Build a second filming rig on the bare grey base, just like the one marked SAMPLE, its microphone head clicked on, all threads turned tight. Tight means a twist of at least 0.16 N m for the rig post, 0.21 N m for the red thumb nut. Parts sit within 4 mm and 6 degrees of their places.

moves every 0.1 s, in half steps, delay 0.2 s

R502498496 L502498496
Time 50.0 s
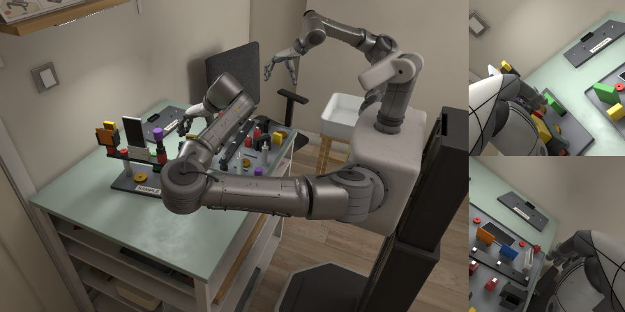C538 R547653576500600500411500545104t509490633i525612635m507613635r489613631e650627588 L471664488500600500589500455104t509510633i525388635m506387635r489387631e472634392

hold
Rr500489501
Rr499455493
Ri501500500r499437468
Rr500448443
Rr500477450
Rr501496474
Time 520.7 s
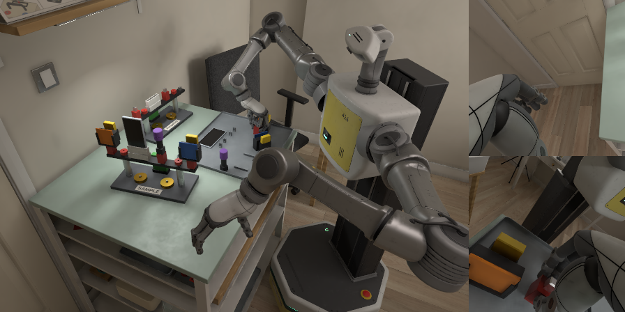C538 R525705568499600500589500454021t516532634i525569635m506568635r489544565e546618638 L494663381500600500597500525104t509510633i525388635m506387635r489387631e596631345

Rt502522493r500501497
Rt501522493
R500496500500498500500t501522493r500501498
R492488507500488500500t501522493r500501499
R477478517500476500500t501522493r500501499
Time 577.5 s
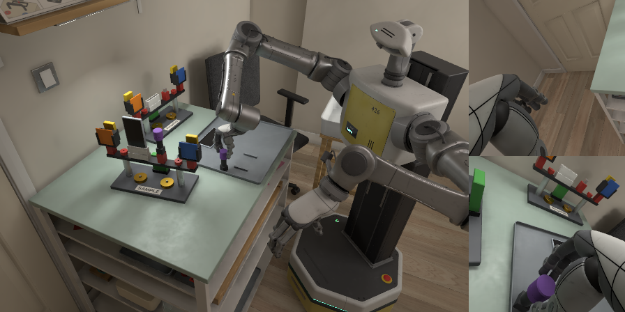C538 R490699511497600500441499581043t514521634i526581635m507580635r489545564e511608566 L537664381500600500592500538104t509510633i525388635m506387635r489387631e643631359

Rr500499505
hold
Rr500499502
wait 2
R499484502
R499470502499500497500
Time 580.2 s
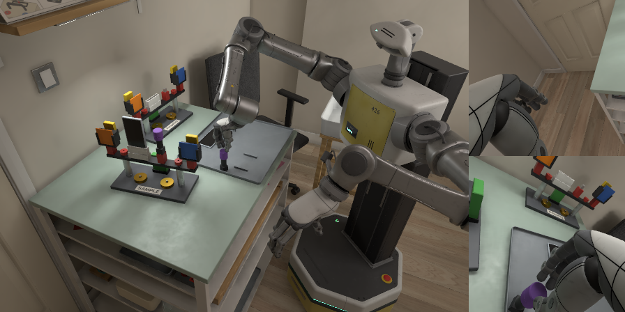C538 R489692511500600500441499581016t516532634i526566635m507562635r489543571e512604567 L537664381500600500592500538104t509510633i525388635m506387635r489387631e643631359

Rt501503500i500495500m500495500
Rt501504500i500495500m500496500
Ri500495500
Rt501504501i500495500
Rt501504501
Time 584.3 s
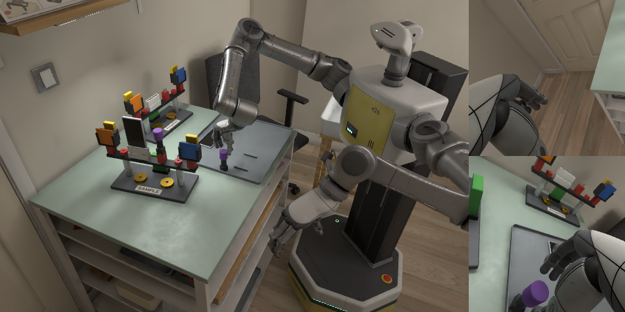C538 R489696511500600500442500581046t513519634i526581635m506581635r489543571e511607566 L537664381500600500592500538104t509510633i525388635m506387635r489387631e643631359

hold
hold
Rt500501500i500499500m500498500
Rt501505500i500496500m500495500
Rt501508500i500492500m500492500
Rt502510500i500490500m500490500
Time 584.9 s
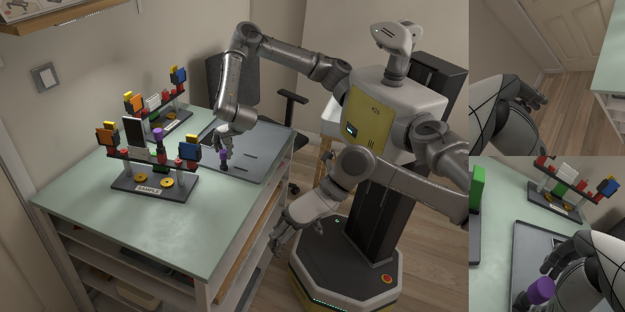C538 R489699511500600500442500581044t514520634i526580635m507580635r489543571e511608566 L537664381500600500592500538104t509510633i525388635m506387635r489387631e643631359

Rt502510500i500490500m500495500
Rt500503500i500496500m500495500
Rt500503499i499499500m499497499
Rt501514496i498495498m499492497r500500498
Rt502524492i498490497m499489495r500500497
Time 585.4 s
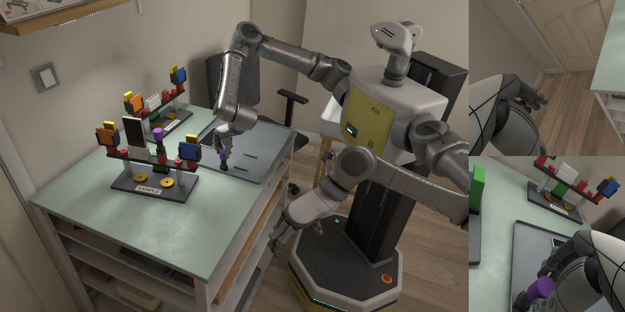C538 R489699511500600500441500581027t515528635i526571636m507571636r489543571e511608566 L537664381500600500592500538104t509510633i525388635m506387635r489387631e643631359

Rt502526491i499488496m500488495r500500497
R502496501t502526491i499487496m500486495r500500497
R502482501t502525492r500500497
R501466503t502525491r500500497
R503460504t502525491r500501497
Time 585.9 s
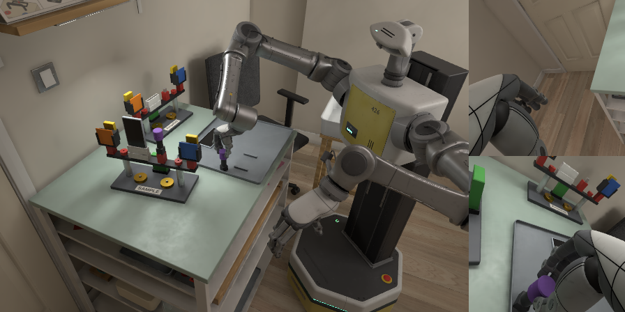C538 R489698511500600500441500581024t515531634i526570635m507570635r489543567e511607566 L537664381500600500592500538104t509510633i525388635m506387635r489387631e643631359

R503464504t502526491r500501497
R501478503t502525491m499486494r500501497
Rt502525491r500501497
Rt502525491
Rt502525491r500501499
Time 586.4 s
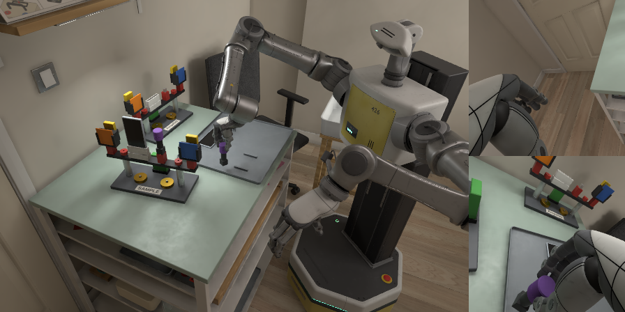C538 R489691511500600500441500581024t515530634i526570635m507570635r489545562e512604567 L537664381500600500592500538104t509510633i525388635m506387635r489387631e643631359

Rt502525492r500502499
R500498504t502525492
R489488519500498500500t502525491
R476478535500496500500t502525491e509486534
R462466557500492500500t502525491e515480556
R452456572500490500500t502525492e521480571
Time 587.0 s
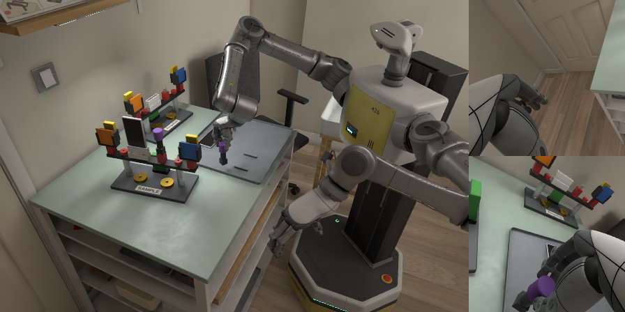C538 R488689513500600500441500581024t515530634i526570635m507570635r489547560e513603571 L537664381500600500592500538104t509510633i525388635m506387635r489387631e643631359

R445450579499488502500t501525492
R442448580501488503500t501525492
R442448580502488501500t501525491
R442448580502488501500t501525491
R444448581502488501500t501525491
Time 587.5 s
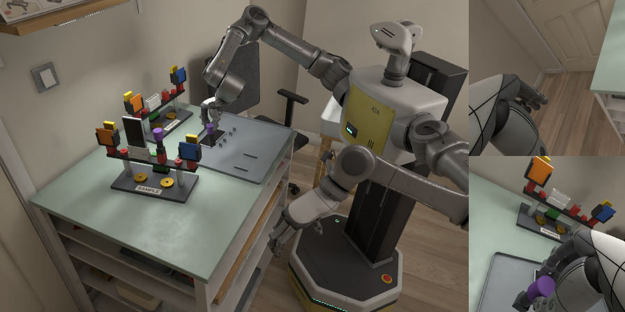C538 R474678532500600500433500574024t515530634i526570635m507570635r489547560e520598592 L537663381500600500592500538104t509510633i525388635m506387635r489387631e643631359

R444450581501488503500t501525491
R443452583499488502500t501525492
R441452582500488500500t501525492e524500543
R440454584502488501500t501525492
R441458582501488503500t501525492
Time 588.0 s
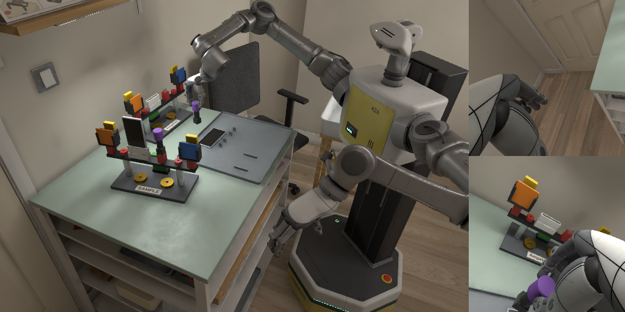C538 R458665554500600501425500566024t515530634i526570635m507570635r489547560e528598608 L537664381500600500592500538104t509510633i525388635m506387635r489387631e643631359

R440464584501488503500t501525491
R439466585501488503500t501525491
R439472587501488503500t501525491
R437478586501488503500t501525492
R437484586501486503500t501525492
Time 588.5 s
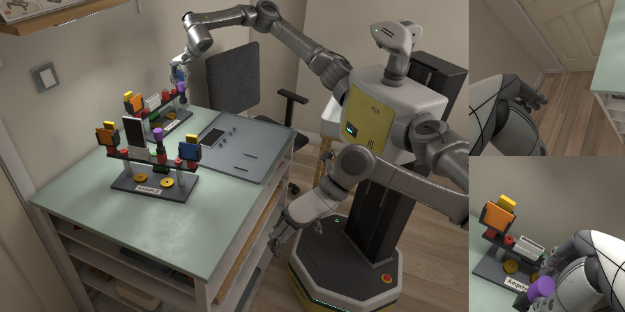C538 R441655577500600501418499557024t515530634i526570635m507570635r489547560e532601616 L537664381500600500592500538104t509510633i525388635m506387635r489387631e643631359

R437490586501486503500t501525492e489516496
R440500584501488503500t501525492
R444506577501488503500t501525492
R457508558501490503500t501525492
R472508539t501525491
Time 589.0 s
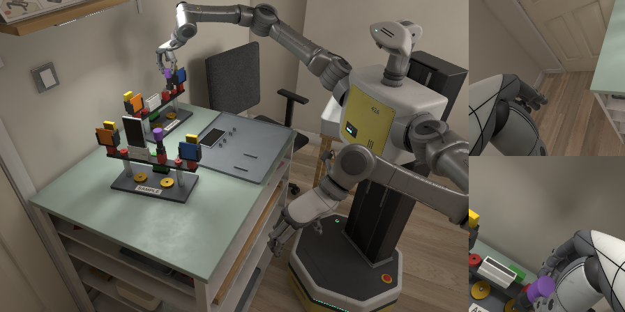C538 R424653600500600502412499547024t515530634i526570635m507570635r489547560e529607616 L537664381500600500592500538104t509510633i525388635m506387635r489387631e643631359

R486504517t501525491
Rt501525492
Rt500525492
Rt500525492
Rt500525492
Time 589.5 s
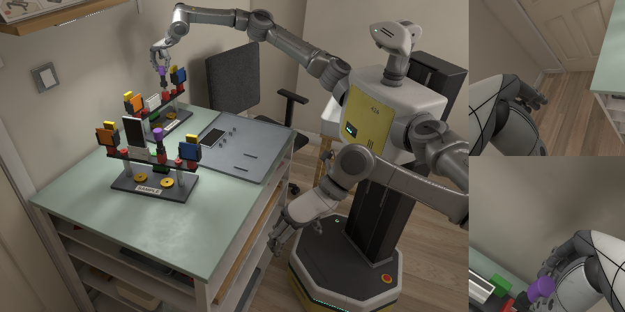C538 R418654608499600502410498544024t515530634i526570635m507570635r489547560e527609615 L537663381500600500592500538104t509510633i525388635m506387635r489387631e643631359

Rt500525492
R504496497500498500500t500525492
R505496496t500525492
Rt500525492
Rt500525492
Rt500525492i497487496
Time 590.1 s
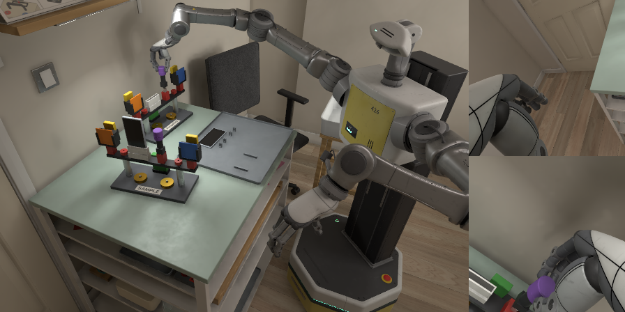C538 R418654607499600502410498543024t515530634i526570635m507570635r489547560e528609615 L537663381500600500592500538104t509510633i525388635m506387635r489387631e643631359

Rt500525492
R505500498t500525492
R506506497498502499500t500526492
R505510498t500526492
R504512497t500526492m500487495
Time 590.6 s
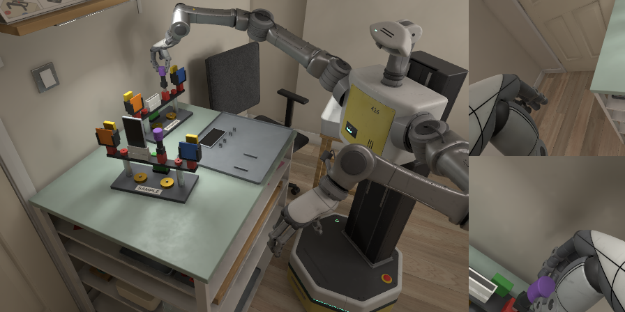C538 R419655607499600502410498544024t515530634i525570635m507570635r489547560e528609615 L537663381500600500592500538104t509510633i525388635m506387635r489387631e643631359

R503510499t500526491
Rt500526491
Rt500526491
Rt500526491
Rt499526491
